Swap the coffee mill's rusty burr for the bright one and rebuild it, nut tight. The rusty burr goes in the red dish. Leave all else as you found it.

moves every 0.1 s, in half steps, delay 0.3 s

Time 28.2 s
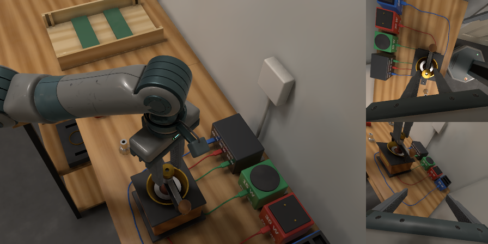C554 R512667276555563554583458463128e394647223 L496662336500600501425501434043e417622355

L496496499500638500500
L498496499498638499500
L498498501498638501500
L498498501498638501500
L498498501499638502500
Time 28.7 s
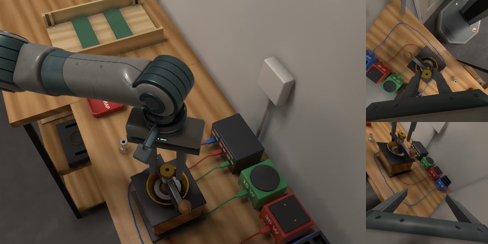C554 R512667276555563554583458463128e394647223 L496662336500600501405500531043e420615370

L498498499500638500500e520452541
L498498499500638500500
L498498499498638499500
L496498499498638501500
L498496499499638502500
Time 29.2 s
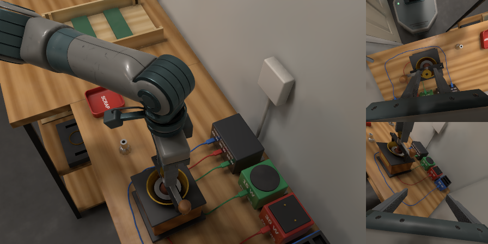C554 R512667276555563554583458463128e394647223 L496662336500600501479499598043e424606380

L498498501500638500500
L498498499500638500500
L498498499500638500500
L498496499500638500500
L498496501500638500500
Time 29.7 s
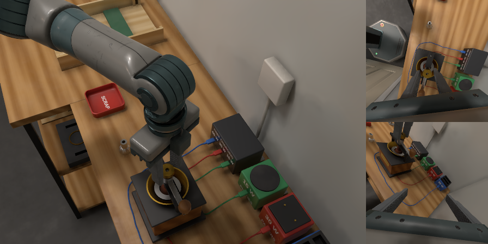C554 R512667276555563554583458463128e394647223 L496662336500600500574500567043e427597387

L498498501498638499500
L498498499500638500500
L498498499499638502500
L498498499500632500500
L498498499500600500500e511472505
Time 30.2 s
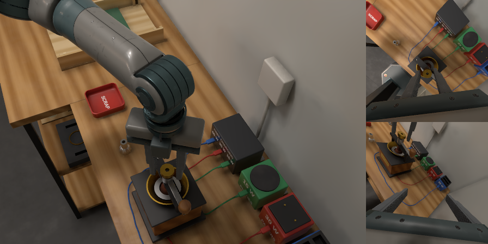C554 R512667276555563554583458463128e394647223 L496662337500600501595500470043e430589390

L496498499498564499500
L498496499500530500500
hold
hold
L498498501500500500460
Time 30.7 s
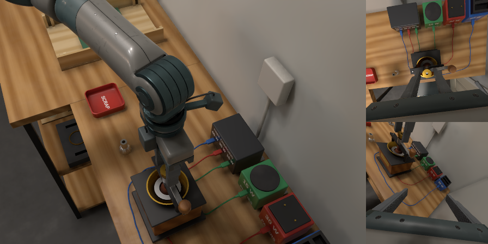C554 R512667276555563554583458463128e394647223 L496662336500600501540500408043e433583392

L498498501500500500460
L498498499500500500473
hold
L498498499500494500500
L498498499500472500500
